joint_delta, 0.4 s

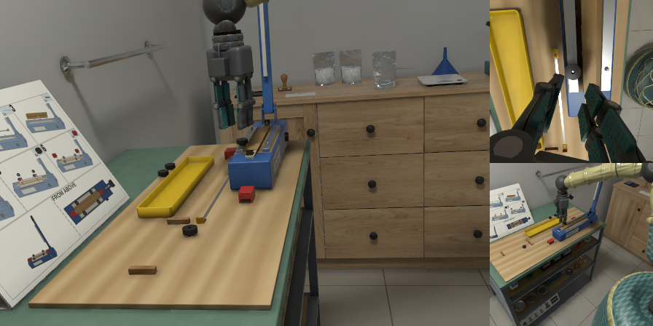R joints 142 10 30 87 153 64 127, 803 -66 145, 0 1 -100, -100 10 0, 32. Torso joints 422. Base. Camera 331 887 353, 42 -87 -28, -91 -41 -10

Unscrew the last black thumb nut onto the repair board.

R488528506510462497671500
